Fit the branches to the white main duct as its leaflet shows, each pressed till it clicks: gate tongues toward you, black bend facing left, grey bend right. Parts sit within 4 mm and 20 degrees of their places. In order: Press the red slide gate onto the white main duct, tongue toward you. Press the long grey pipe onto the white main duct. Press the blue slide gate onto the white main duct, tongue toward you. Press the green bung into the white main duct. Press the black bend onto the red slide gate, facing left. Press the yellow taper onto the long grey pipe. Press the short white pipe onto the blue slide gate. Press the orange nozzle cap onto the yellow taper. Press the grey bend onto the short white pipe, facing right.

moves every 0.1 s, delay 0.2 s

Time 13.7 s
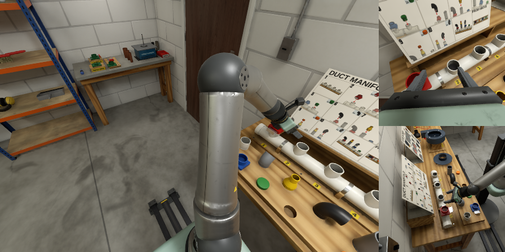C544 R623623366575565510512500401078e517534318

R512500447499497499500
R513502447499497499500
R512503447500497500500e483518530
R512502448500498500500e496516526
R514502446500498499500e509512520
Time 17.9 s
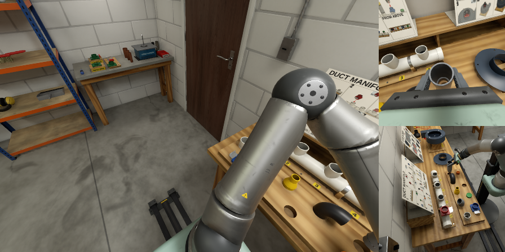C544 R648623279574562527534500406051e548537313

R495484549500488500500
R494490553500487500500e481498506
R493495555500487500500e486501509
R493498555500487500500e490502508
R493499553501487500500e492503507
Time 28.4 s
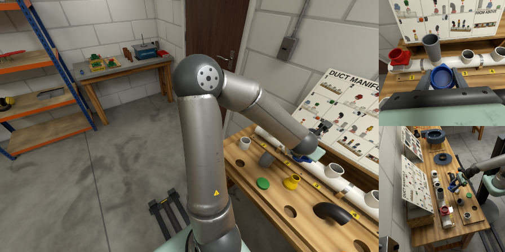C544 R623624346559567546562499421051e511537322

R533499494499474501500e563509503
R532499493499473501500e563514502
R533499493498472501500e566520502
R535500492498472501500e566526500
R532503492498475501500
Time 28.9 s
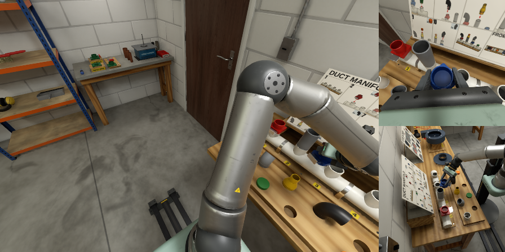C544 R642623342528569566592499462051e546543324

R527506492499480501500
R516507495500488500500
R508507498500495500500
R502504500500498500500
R501502500
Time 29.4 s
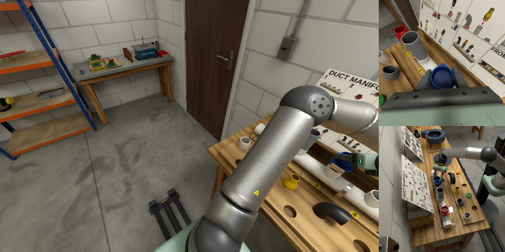C544 R654626339505571570600500492051e569554322

hold
hold
R501502501
R501505501
R501506501
R500505500
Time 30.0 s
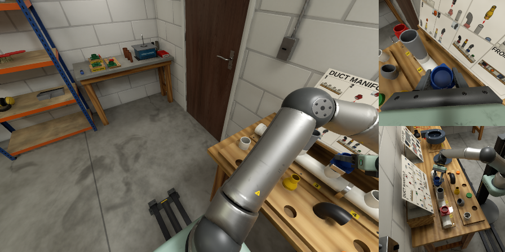C544 R654627339505571570600500493051e570555323

R500504499
R500504499
R500506499
R500506499
R499507499
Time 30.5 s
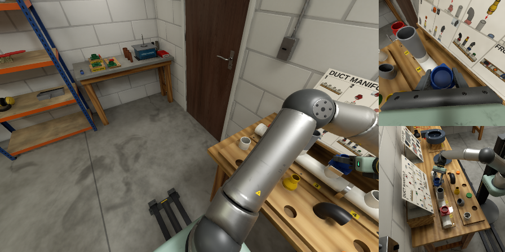C544 R654631339505571571600500493051e570557323

R499510500
R500511500
R500510499
R500505499
R499503499
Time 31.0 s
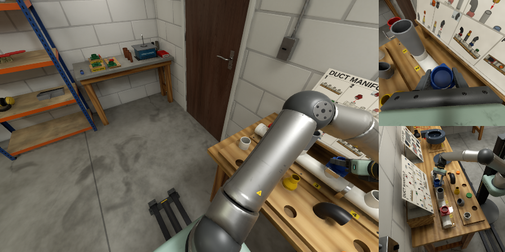C544 R654634339505571571600500493051e572558323

R499502499
hold
hold
R500500500500500500500
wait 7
R500500500500500500527
hold
hold
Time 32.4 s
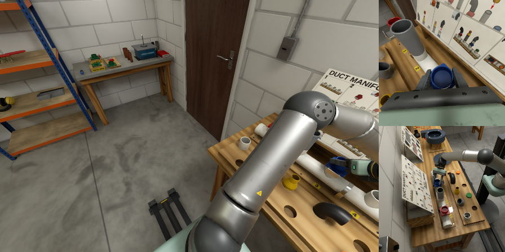C544 R654634340505570571600500493066e571558323

hold
R499498499
R496489494
R490481490500499500500
R475478489501496500500
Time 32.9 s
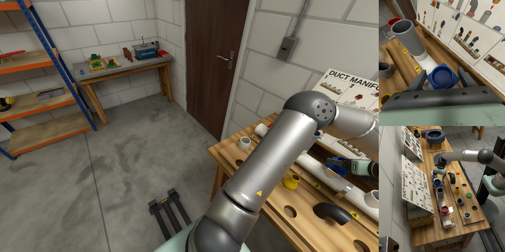C544 R653632338505570571600500493078e570556322

R461481490502494500500
R449489490502492500500e471476492
R446499492502491500500e473480493
R446509493502491501500e478483493
R448515492502492501500e482487493
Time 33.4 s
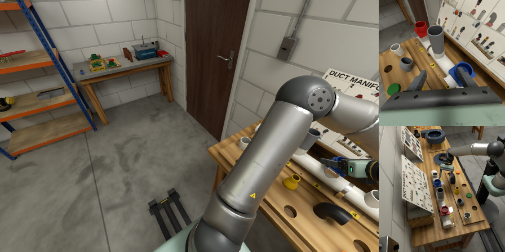C544 R632625333498568573600499504078e557544318

R449519493502492501500e486490494
R449521493502491501500e489492494
R449522493502491501500e492495496
R450523493502492501500
R451523493502492501500
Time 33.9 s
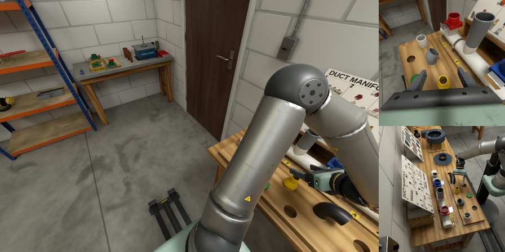C544 R603635329486565575598500519078e550538314

R455524493502492501500
R466526495502494501500
R478527497501496501500
R489521498
R496512499
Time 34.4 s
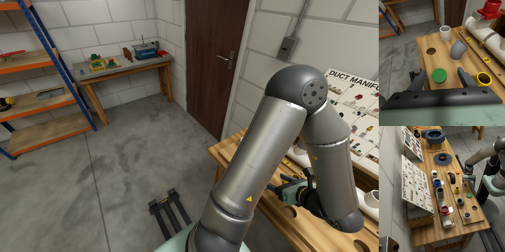C544 R583649326476561575595500531078e553541317

R500506499
hold
hold
R499501501
R498510506
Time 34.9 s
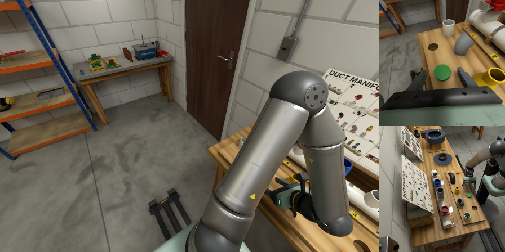C544 R582652326476562575595500531078e556544318

R497518510
R498519510e508516516
R498514507500500500486
R499507504
R500503502500500500460
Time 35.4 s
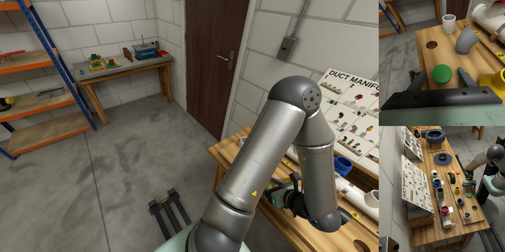C544 R580660330475562575595500531073e559550324

R500501501500500500460
R500501500500500500490
R500501500500500500490
R500499500500500499490
R500490500
R500478500500501500500
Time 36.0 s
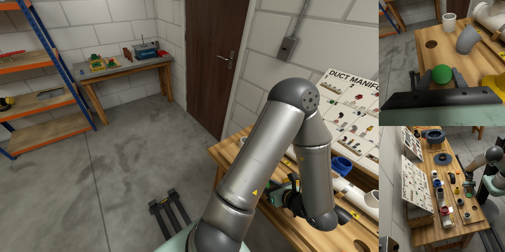C544 R580660330476562575595500531050e559550325

R504466498500503500500
R511460494500505500500
R522460487500511500500e477474471
R534465481500517500500e484481474
R543472480500520500500
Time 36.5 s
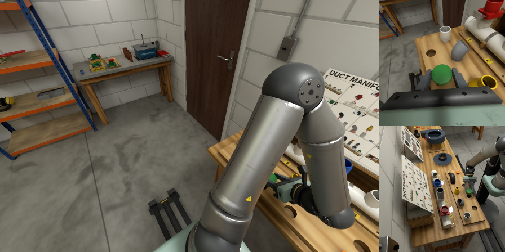C544 R588641326486562577598500518050e547536312

R549479481500521500500
R553485484500521500500
R555489487500520500500
R557493489500520500500
R557496491500519499500
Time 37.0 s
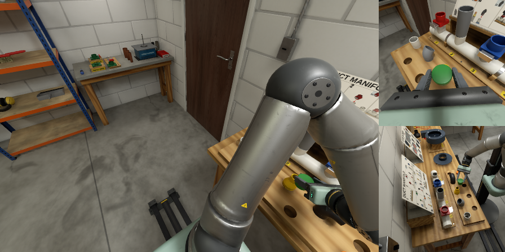C544 R616631317515562577598501480050e548534307

R557497492500519499500e519515514
R557497492500519499500e519516514
R557497491500519499500e519516512
R557497491500519499500e519517511
R556498492500518500500
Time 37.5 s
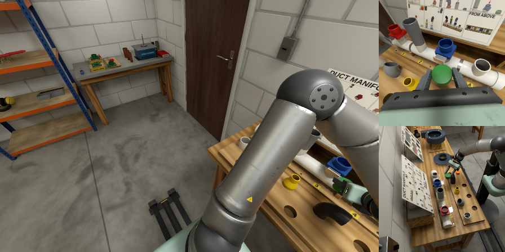C544 R644629312539562568587500450050e559542314

R554499492500518500500
R548501492500516499500
R538504494500513499500
R523507496500508499500
R511508498500504500500
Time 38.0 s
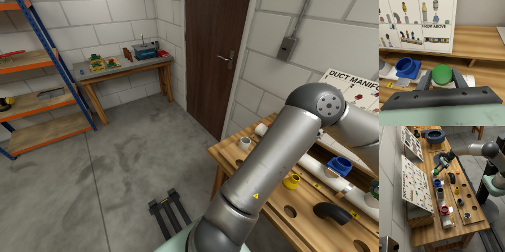C544 R671629308558562554568500427050e568551318

R504506499
hold
hold
R500501501
hold
R500500500
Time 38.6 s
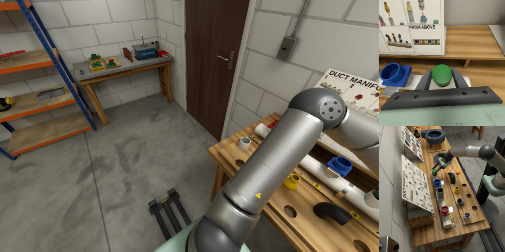C544 R674631307560562552565500424050e570553318

hold
R500502500
R500505500
R500506500
R500506500e502505504
R500505500
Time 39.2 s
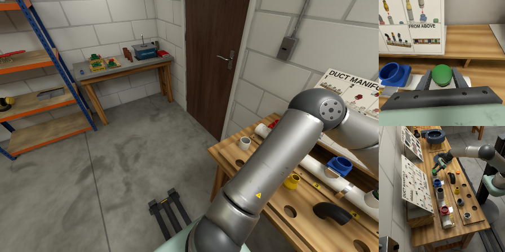C544 R674633307559562552565500424050e571554319

R500504500
R500504499
R500506500
R500508500
R500510500
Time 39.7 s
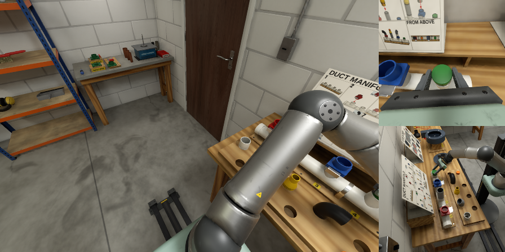C544 R674635307559562552565500424050e572556320

R500511500
R500509500
R500505500
R501502500
hold
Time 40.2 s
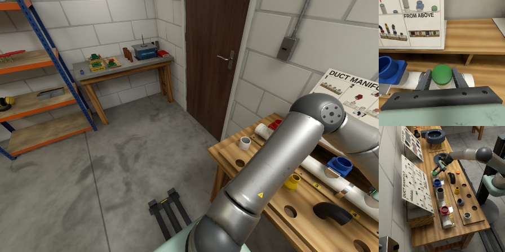C544 R674639307560561552565500424050e574557320

hold
R500500500500500500500
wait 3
R500500500500500500528
hold
hold
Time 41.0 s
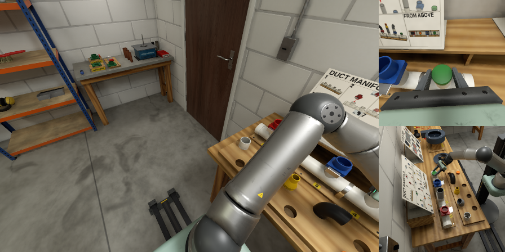C544 R674639307560561552565500424068e574557320

hold
R498498498
R492491493
R487484489499499500500
R487480489
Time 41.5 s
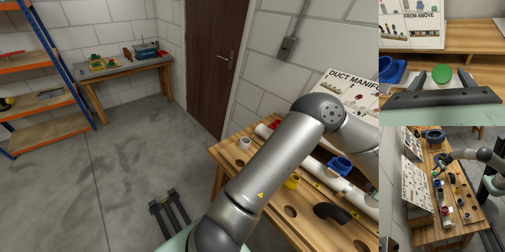C544 R672637306560561552566500424078e572555319

R489481493500502500500
R487486497500508500500
R482492500500514501500e467485510
R474496501499521501500e455484515
R470498501499526501500e447484515
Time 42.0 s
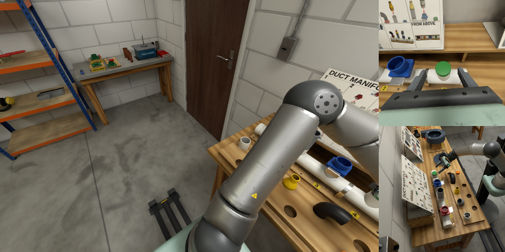C544 R663629303566562542553500415078e561546318

R469500500500528501500e447488515
R473501498500530502500e451494515
R476501497499530501500e456497512
R479501497499530501500e464497506
R480500497500530501500e474493496
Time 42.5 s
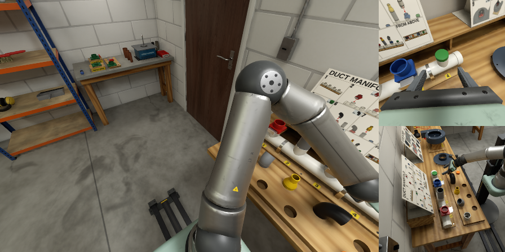C544 R649628302577563506508500400078e534541326

R481500497500530500500
R482500497500530501500
R482502498500531501500
R480504497500531501500
R479511499500529501500
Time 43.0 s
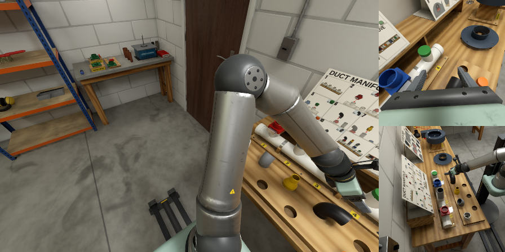C543 R637629301565565460447501415078e526537322

R480519499500528501500e514514517
R483527500500524501500e521514514
R489530500500515500500e523511510
R494528499500507500500e519509507
R498520500
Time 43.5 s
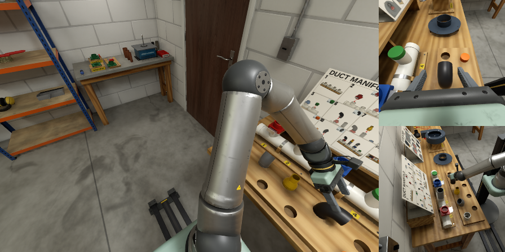C544 R629640300544565438418500442078e534543329

R500511500
R500505500
hold
hold
hold
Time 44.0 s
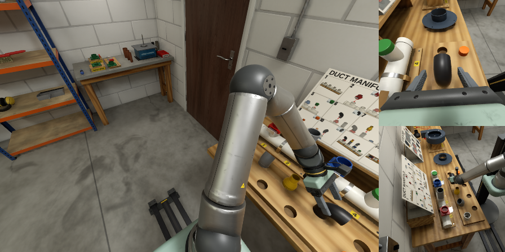C544 R628646300543565438417500444078e537546331

R501509498500501500500
R502518495e512509507
R504522494500501500500e517509505
R503522494
R502517496500501500500
R501511497500501500486
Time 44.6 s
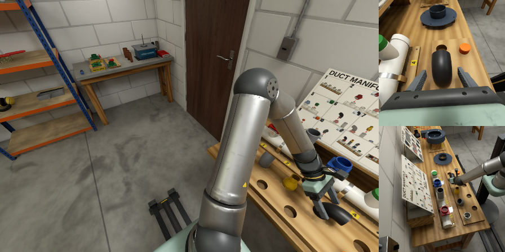C543 R629654298542565437417500445078e543550335

R501506499
R500503500500500500460
R500501500500500500460
R500501500500500500490
R500501500500500500490
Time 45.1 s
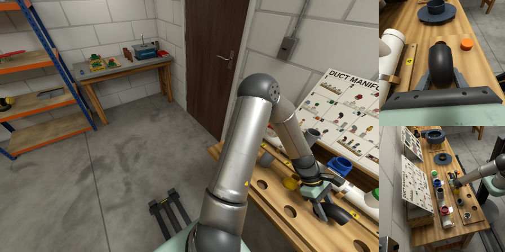C544 R630658297541565436416500446053e545553337

R500501500500500500490
Re497503503
Re494506508
R500499500e493506508
R500490500e495495497
R500479500500499500500e496482484
R500474503500496500500e491478481
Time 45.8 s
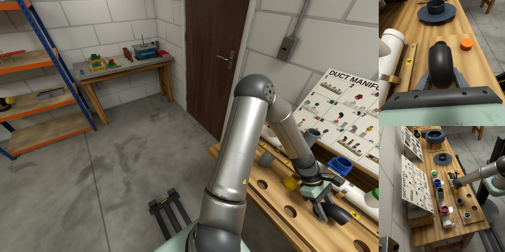C544 R630656297541565436416500446053e542553338

R501474509500491500500e484480483
R501474519500483500500
R501475526500475500500
R501477530500471500500
R500479531500469500500
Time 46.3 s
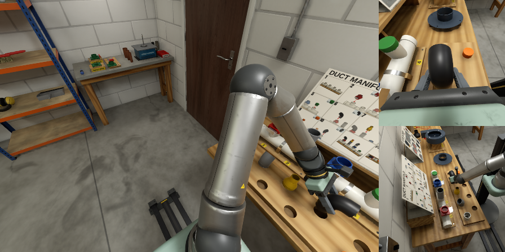C544 R630644303553566446428500430053e532541327

R500480532500469500500
R499481532500469500500
R499482532500468500500e468501503
R498482531500469500500e457521533
R496480533500469500500e461526536
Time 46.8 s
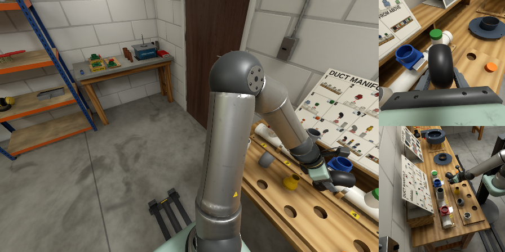C543 R630632322574566489486500401053e517535319

R495479533500468500500e479514516
R496478533501468499500
R496478534501469499500
R495478535501468500500
R495477535501468500500
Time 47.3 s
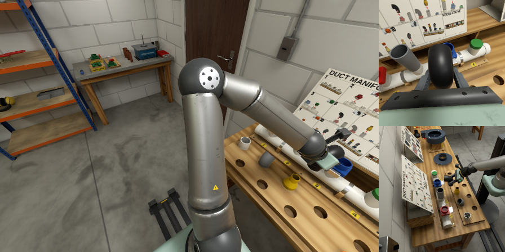C544 R628621338569566529539500408053e508539324

R494476535501468500500e521486478
R492476537500468500500
R492477538500469500500
R492478539501469500500
R491484541501468500500e529507511
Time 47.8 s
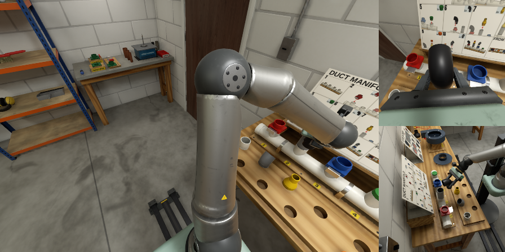C544 R624609358540566563585499447053e519532314

R490491541501468500500e531514521
R490501543501468500500e534520526
R490508542501469500500e536525528
R491516542501469500500
R491520539501469501500
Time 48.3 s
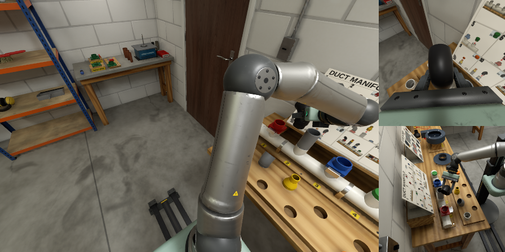C544 R618605380497566575600500504053e536541325

R492522532501473501500
R494520525501479500500
R496516515501487500500
R499512507501494500500
R499505502
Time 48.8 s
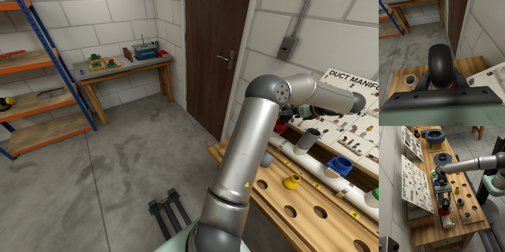C544 R613615397461566564586500551053e552556336

R500502501
R500500500500500500500
hold
hold
R500503500500499500500
R500505500
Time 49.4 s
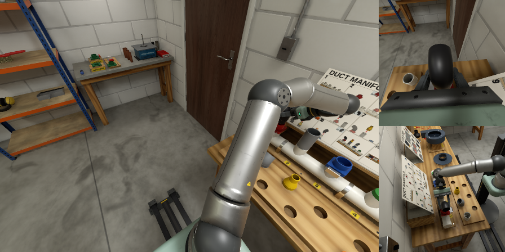C544 R613618398459566564584500554053e553557337

R500506500
R500505500
R501505500
R501504500
R500504500
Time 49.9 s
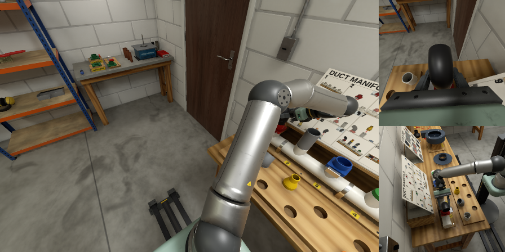C544 R613620399459566563584500555053e554558337

R500505500
R500508500e500505505
R500510500
R500511500
R500510500
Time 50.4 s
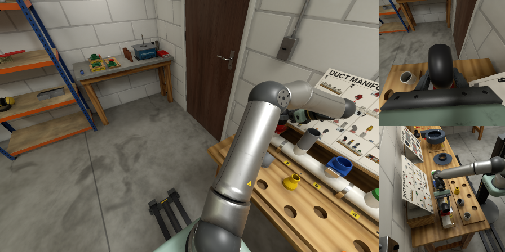C544 R613624399459566563584500555053e554560339

R500506500
R500503500
hold
hold
R500500500500500500500
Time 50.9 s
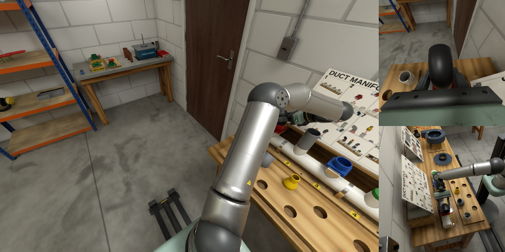C544 R613625398458565563584500555053e554560339

hold
hold
hold
R500500500500500500525
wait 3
R502497498
R505489492499500499500
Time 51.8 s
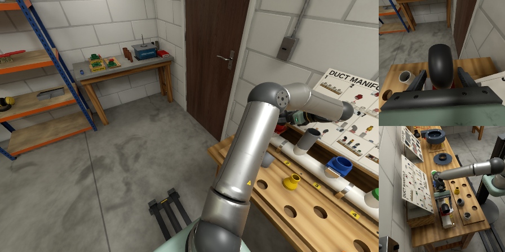C544 R613625398458565563584500555078e554560339

R507479484499501499500
R507471476501504500500
R505472467501508501500
R499480459501512501500e482472480
R495489454502515501500e476471478
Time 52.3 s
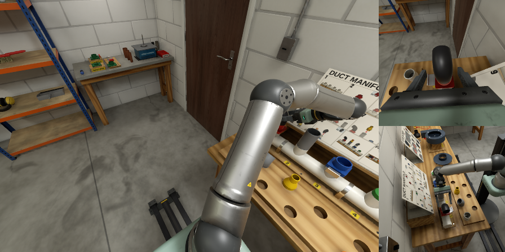C544 R616614388463565566587500549078e552552332

R494494451502517501500
R494497449502518501497
R494499449502518501507
R494503448502517500496
R494509449501517500500e484482472
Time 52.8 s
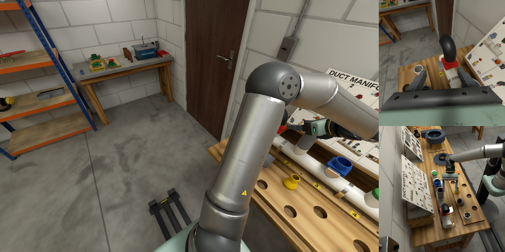C544 R613610364483562577598500522075e540536316

R495516452501516501493
R496526457501514500500
R497535462501512500495
R497542471501510500500
R498544478501508500496
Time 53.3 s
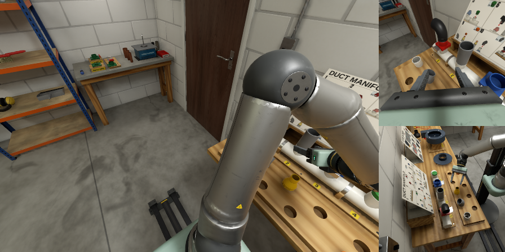C543 R611620337507558581600500492062e537531307

R499540484500505500500e529521523
R499532489500503500500e525520520
R499521494500502500500e517513512
R500511497500502500500
R500505499
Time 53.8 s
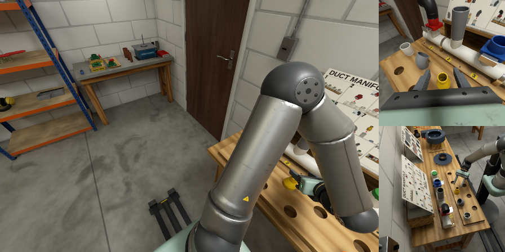C544 R609641327516557580598500480058e551540316

hold
hold
R501508503
R501516507
R502519510
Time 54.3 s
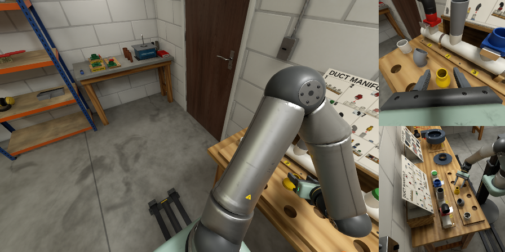C544 R610642327517557580598500479058e553542318

R501517509
R501513507
R501509504500500500486
R501505502
R501502501
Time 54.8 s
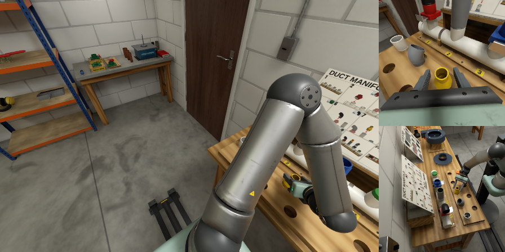C544 R610651332517557580598500479058e558548323

hold
hold
R499500501500500500460
R499500501500500500460
R500501500500500500490
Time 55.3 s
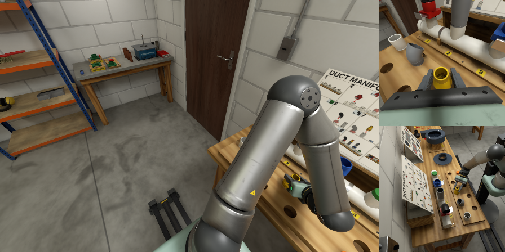C544 R611652332517557580598500479032e558548323

R500501500500500500490
R500499500500500500490
R500491500
R500480500
R501468502e474478485
R503460505e467474480
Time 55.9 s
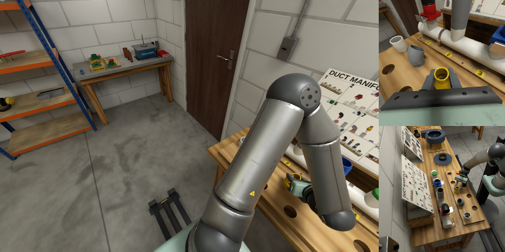C544 R611646332517557580598500479031e555545321

R507455510500501500500e464473475
R510453514e466475473
R513453518500502500500e469480474
R514455520500502500500e475485478
R516456523500502500500e480489482
